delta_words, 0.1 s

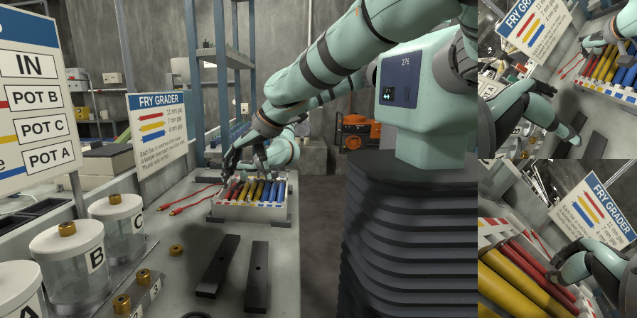R -41 295 766, -46 88 10, -86 -47 19, 14, tips 13 25 105, 18 51 105, 3 53 105. L 14 185 545, 0 100 1, 85 0 -53, 81, tips 13 10 103, 18 -89 104, 3 -90 105. Base. Camera 1229, -1 26 97, 100 4 0

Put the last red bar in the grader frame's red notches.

R near 1 open 1t499500500i500503500m500500500 L right 0 B500500500
